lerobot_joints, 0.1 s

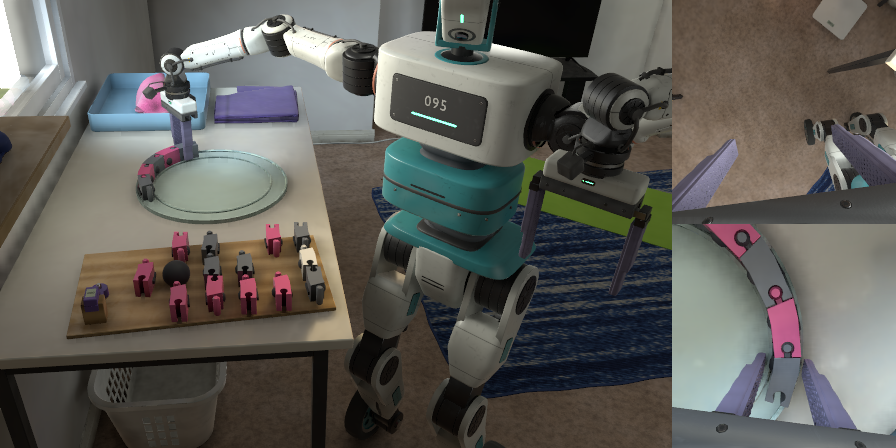R joints 84 105 -108 54 -74 72 -41, 136 -791 29, 0 0 -100, -23 -97 0, 50. L joints 2 119 16 122 124 -89 35, 319 353 276, 0 0 -100, 0 -100 0, 128. Torso joints 370. Base. Camera 1151 555 821, -67 -52 -53, -63 78 3
{"right_j1.pos": 84.4, "right_j2.pos": 105.4, "right_j3.pos": -108.3, "right_j4.pos": 53.6, "right_j5.pos": -74.3, "right_j6.pos": 72.0, "right_j7.pos": -41.1, "right_grip.pos": 39, "left_j1.pos": 2.5, "left_j2.pos": 118.7, "left_j3.pos": 15.5, "left_j4.pos": 121.7, "left_j5.pos": 123.6, "left_j6.pos": -89.0, "left_j7.pos": 34.8, "left_grip.pos": 100, "t1.pos": 370.1, "forward.pos": 0.0, "left.pos": 0.0, "turn_left.pos": 0.0}

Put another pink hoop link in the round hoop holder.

{"right_j1.pos": 84.1, "right_j2.pos": 105.8, "right_j3.pos": -106.9, "right_j4.pos": 54.0, "right_j5.pos": -75.0, "right_j6.pos": 72.8, "right_j7.pos": -40.9, "right_grip.pos": 39, "left_j1.pos": 2.5, "left_j2.pos": 118.7, "left_j3.pos": 15.5, "left_j4.pos": 121.7, "left_j5.pos": 123.6, "left_j6.pos": -89.0, "left_j7.pos": 34.8, "left_grip.pos": 100, "t1.pos": 370.2, "forward.pos": 0.0, "left.pos": 0.0, "turn_left.pos": 0.0}
